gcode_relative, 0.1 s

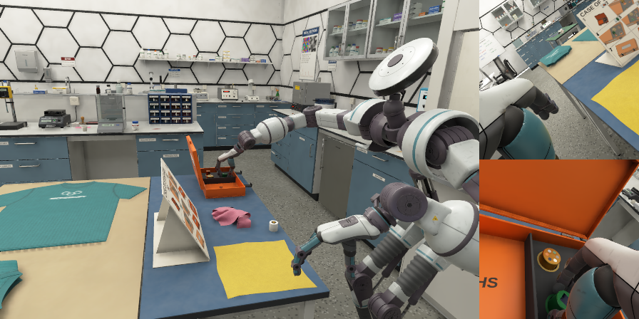R 689 -658 844, 1 0 -100, 89 -45 1, 24, tips 21 37 152, 29 81 154, 5 81 153. L 589 442 970, 18 -3 -98, -97 14 -18, 119, tips 22 14 152, 30 -130 154, 6 -130 154. Base. Camera 931 1057 1445, -18 -94 -28, -98 18 3

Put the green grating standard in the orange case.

T1 G91 G1 X0.0 Y0.0 Z0.0 A0.0 B0.0 C0.0 S35.1
T1 M100 (thumb) 0.0 -3.7 -0.1
T1 M100 (index) 0.0 3.3 0.0
T1 M100 (middle) 0.0 3.6 0.1
